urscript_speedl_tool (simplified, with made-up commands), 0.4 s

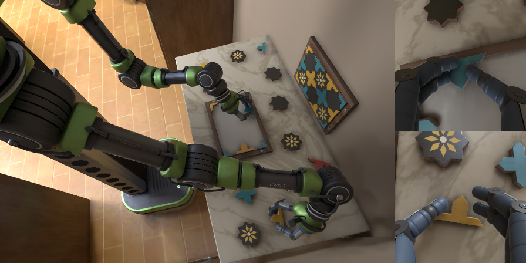R 167 793 59, -56 83 1, -27 -19 94, 30, tips 0 -24 145, 12 23 147, -12 23 147. L 116 782 480, 65 74 15, -4 22 -97, 13, tips 0 16 145, 12 -11 145, -12 -17 147. Camera 1670, -11 89 44, 99 12 0

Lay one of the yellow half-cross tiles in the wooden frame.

right: speedl(in_tool([-0.016, -0.005, 0.021, 0.00, 0.00, 0.00]), a=5)
right: rq_move(193)
right: set_thumb([0.000, 0.000, 0.000])
right: set_index([0.000, 0.000, 0.000])
right: set_middle([0.000, 0.000, 0.000])
left: speedl(in_tool([-0.021, 0.007, 0.022, 0.00, 0.00, 0.01]), a=5)
left: rq_move(255)
left: set_thumb([0.000, 0.000, 0.000])
left: set_index([0.000, 0.000, 0.000])
left: set_middle([0.000, 0.000, 0.000])
